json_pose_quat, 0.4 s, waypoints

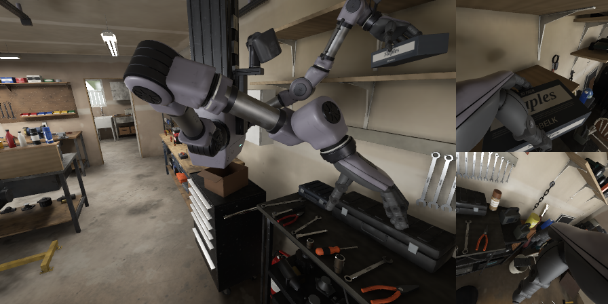R 487 -386 577, 0 0 -100, 100 0 0, 96, tips 15 -12 123, 26 105 124, 5 106 125, -16 106 122, -40 102 103. L 657 87 947, 28 -50 -82, -91 -41 -7, 96, tips 16 11 123, 25 -100 125, 5 -99 126, -15 -98 122, -42 -113 95. Base. Camera 361 -841 840, -34 89 -31, 94 35 -3
{"right": {"position": [0.487, -0.386, 0.577], "rotation": [0.000, -0.707, -0.707, 0.000], "gripper": 0.096, "thumb": [0.015, -0.012, 0.123], "index": [0.026, 0.105, 0.124], "middle": [0.005, 0.106, 0.125], "ring": [-0.016, 0.106, 0.122], "little": [-0.040, 0.102, 0.103]}, "left": {"position": [0.657, 0.087, 0.947], "rotation": [0.137, 0.794, -0.527, 0.270], "gripper": 0.096, "thumb": [0.016, 0.011, 0.123], "index": [0.025, -0.100, 0.125], "middle": [0.005, -0.099, 0.126], "ring": [-0.015, -0.098, 0.122], "little": [-0.042, -0.113, 0.095]}, "base": [0.000, 0.000, 0.000]}

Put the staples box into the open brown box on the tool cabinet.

{"left": {"position": [0.619, 0.044, 0.966], "rotation": [0.168, 0.691, -0.624, 0.325], "gripper": 0.080, "thumb": [0.015, 0.000, 0.125], "index": [0.025, -0.086, 0.127], "middle": [0.005, -0.090, 0.126], "ring": [-0.015, -0.095, 0.122], "little": [-0.044, -0.113, 0.095]}}
